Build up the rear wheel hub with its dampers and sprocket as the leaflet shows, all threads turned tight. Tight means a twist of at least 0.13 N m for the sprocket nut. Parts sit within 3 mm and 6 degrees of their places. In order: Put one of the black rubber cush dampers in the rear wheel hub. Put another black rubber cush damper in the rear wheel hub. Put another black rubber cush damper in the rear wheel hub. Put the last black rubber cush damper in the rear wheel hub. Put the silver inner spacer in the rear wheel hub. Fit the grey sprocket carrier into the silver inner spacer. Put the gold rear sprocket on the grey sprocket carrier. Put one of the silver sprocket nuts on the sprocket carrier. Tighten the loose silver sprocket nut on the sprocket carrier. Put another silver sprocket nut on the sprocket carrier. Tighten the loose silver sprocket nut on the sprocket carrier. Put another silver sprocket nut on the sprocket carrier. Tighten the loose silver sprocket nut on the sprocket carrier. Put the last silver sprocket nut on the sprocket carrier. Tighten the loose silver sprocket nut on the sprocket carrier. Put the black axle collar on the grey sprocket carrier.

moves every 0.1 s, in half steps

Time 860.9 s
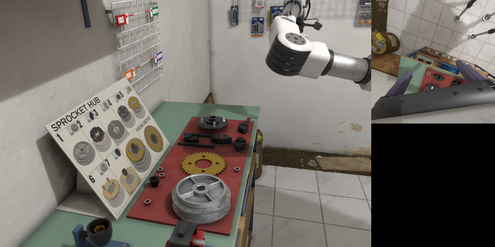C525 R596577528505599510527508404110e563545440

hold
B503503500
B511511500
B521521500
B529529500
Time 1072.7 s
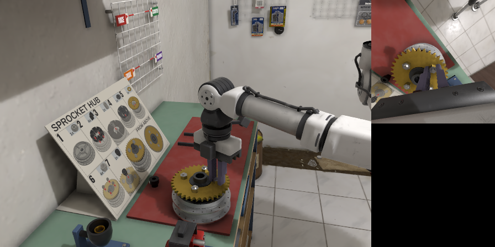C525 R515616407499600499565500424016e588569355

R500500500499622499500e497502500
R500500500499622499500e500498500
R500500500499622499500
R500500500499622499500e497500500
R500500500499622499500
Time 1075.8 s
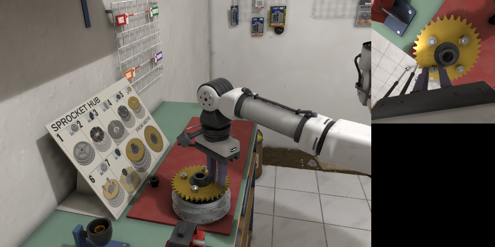C525 R515616407500600500431500572024e588571355

R500500500500378500500
R500500500499378501500e500490500
R500500500499378501500
R500498500500378500500e500494500
R500498500500378500500
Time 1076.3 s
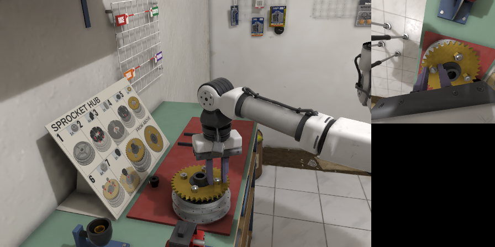C525 R515616407500600500404500472024e588570355

R500500500500380500500e501492499
R501502501500380500500
R500500500500378500500
R500500500500378500500e499496499
R500500500500378500500
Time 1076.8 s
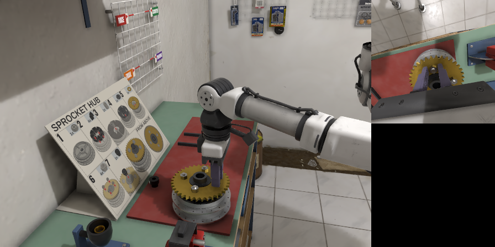C525 R515616408500600500481500402024e588569355

R500500500499378499500e499492499
R500500500499378499500
R500500500500380500500
R500500500500380500500
R500500500500378500500
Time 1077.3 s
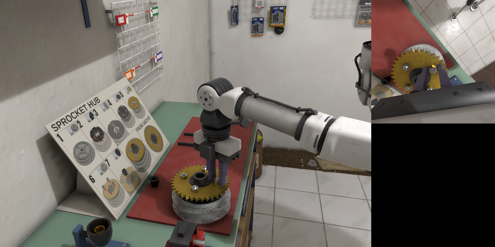C525 R515616407501600499578499437024e588569355

R500500500499378501500
R500500500499378501500
R500500500500386500483
R500500500500428500500
R500500500500472500500
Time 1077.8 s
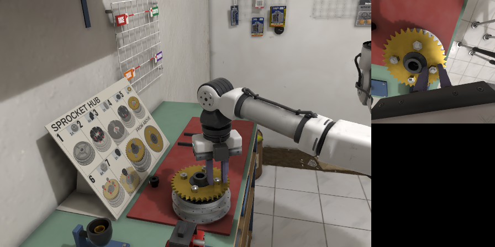C525 R515616407500600499598500519024e588571355

hold
hold
hold
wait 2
R500500500500548500500
R500500500500594500500
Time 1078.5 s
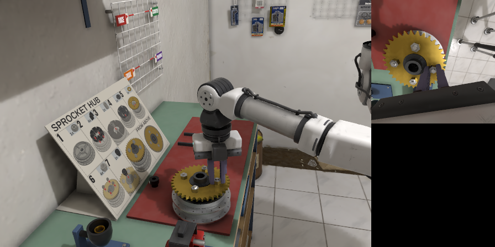C525 R515616407500600499600500497016e588572355

R500500500500616500500
R500500500501616499500
R500500500501618499500
R500500500500618500500
R500500500500618500500e504454496
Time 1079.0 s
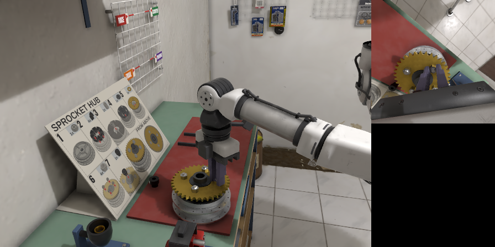C525 R515616407500600499548499412016e587575356

R500500500500618500500
R500500500500618500500e503478497
R500500500500618500500
R500500500500618500500e499500499
R500500500500618500500
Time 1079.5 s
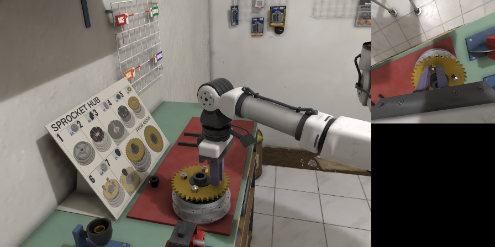C525 R515616407500600499446499416016e588569355

R500500500500618500500e500502500
R500500500501618499500
R500500500501618499500e501500499
R500500500500618500500
R500500500500618500500e500502500
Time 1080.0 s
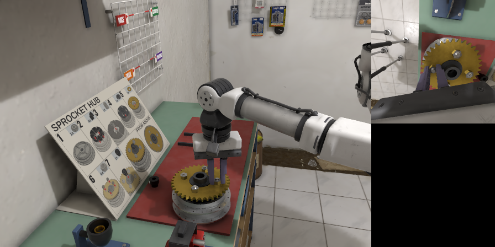C525 R515616407500600499400500505016e588570355

R500500500500618500500
R500500500500618500500e500502500
R500500500500618500500
R501500501501618499500e500502500
R501500501501610499500
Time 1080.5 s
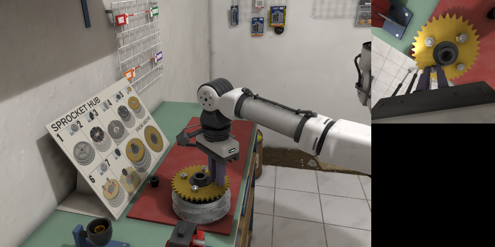C525 R515616407500600499455501589017e588571355

R500500500500572500500
R500500500500530500500
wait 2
R500500500500502500510
R500500500500502500508
hold
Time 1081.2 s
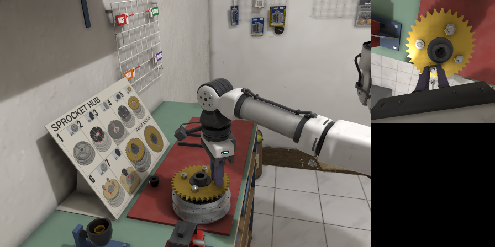C525 R515616407500600499475501597018e588571355

hold
hold
hold
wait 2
R500488500e501488499
R499476501501500501518e497480500
